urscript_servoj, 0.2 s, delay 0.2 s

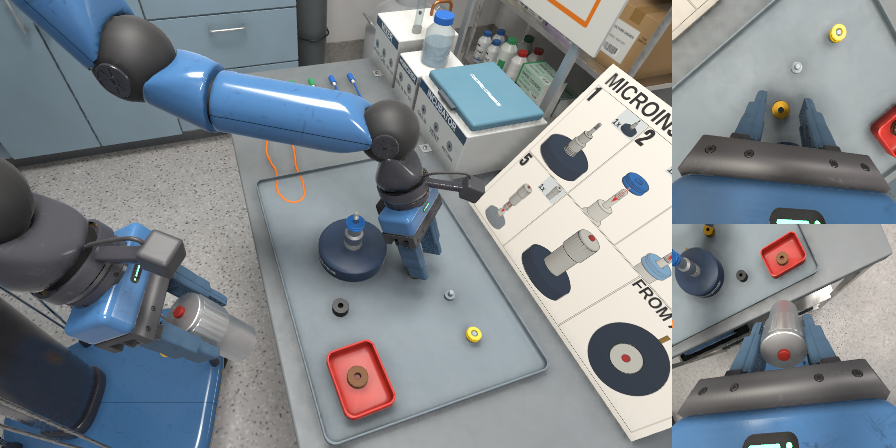R joints -25 -16 136 -12 -92 -160, 403 -116 167, 51 1 -86, 3 -100 0, 46. L joints -13 30 59 9 -66 160, 680 48 51, 36 -22 -91, -52 -85 0, 43. Torso joints 785. Camera 521 -291 564, 4 62 -79, 100 -1 4
servoj([-0.4367, -0.2775, 2.3799, -0.2062, -1.5990, -2.7885]) # right
rq_move(130) # right
servoj([-0.2244, 0.5311, 1.0245, 0.1498, -1.1433, 2.7877]) # left
rq_move(138) # left
set_torso([0.785])

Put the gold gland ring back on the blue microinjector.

servoj([-0.4369, -0.2775, 2.3812, -0.2064, -1.5996, -2.7885]) # right
rq_move(157) # right
servoj([-0.2244, 0.5388, 0.9609, 0.1538, -1.0868, 2.7790]) # left
